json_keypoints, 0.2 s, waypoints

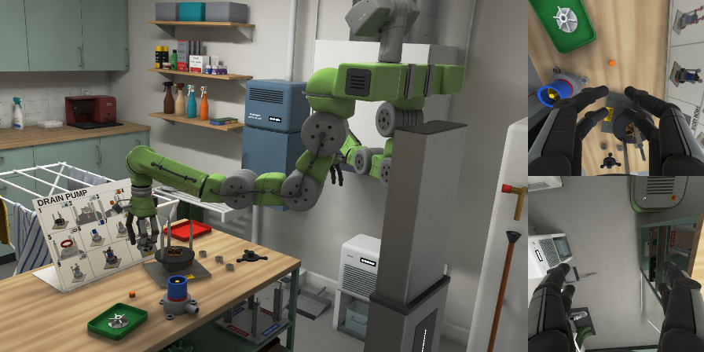R 465 -393 210, 0 0 -100, 0 100 0, 126, tips 18 -74 147, 18 74 147, -18 74 147, -18 -74 147. L 546 447 166, 1 0 -100, 100 -8 1, 22, tips 19 19 146, 18 -18 146, -18 -19 146, -18 18 146. Base. Camera -619 1205 759, 65 -72 -26, -73 -68 5
{"right": {"points": [465.5, -392.9, 330.1, 465.2, -465.9, 210.1, 465.3, -319.8, 210.1], "thumb": [18.4, -73.8, 146.7], "index": [18.4, 73.6, 146.7], "middle": [-18.4, 73.6, 146.7], "ring": [-18.4, -73.6, 146.7]}, "left": {"points": [545.1, 447.0, 285.9, 566.7, 445.5, 166.0, 525.3, 449.0, 165.7], "thumb": [18.5, 19.1, 146.1], "index": [18.4, -18.5, 146.3], "middle": [-18.4, -18.7, 146.4], "ring": [-18.4, 18.3, 146.3]}, "base": [0.0, 0.0, 0.000]}

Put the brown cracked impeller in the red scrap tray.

{"right": {"points": [465.2, -393.1, 329.9, 464.9, -466.0, 209.9, 465.0, -319.9, 210.0]}, "left": {"points": [556.4, 413.3, 319.4, 578.0, 409.9, 199.4, 535.0, 415.8, 199.4], "thumb": [18.5, 18.8, 145.8], "index": [18.4, -19.8, 146.6], "middle": [-18.4, -20.3, 146.8], "ring": [-18.4, 19.9, 146.7]}, "base": [0.1, -0.1, 0.000]}
